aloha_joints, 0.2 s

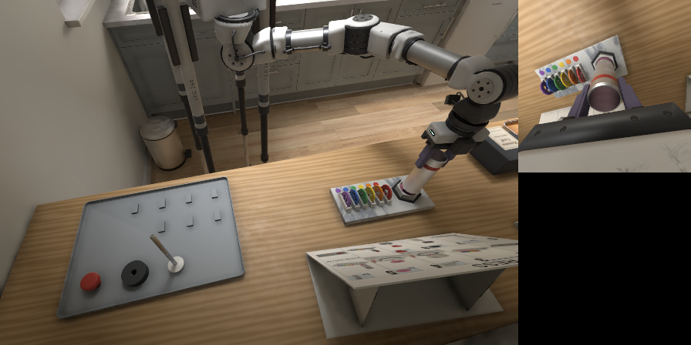R joints -60 99 87 66 82 96 -163, 807 282 1045, 0 0 -100, 40 92 0, 48. Torso joints 685. Base. Camera 979 -298 1533, -56 27 -78, 45 89 -1
[-1.045, 1.735, 1.526, 1.150, 1.438, 1.682, -2.846, 0.43, 0.685, 0.000, 0.000, 0.000]

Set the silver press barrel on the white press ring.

[-1.057, 1.718, 1.536, 1.170, 1.446, 1.664, -2.852, 0.39, 0.685, 0.000, 0.000, 0.000]
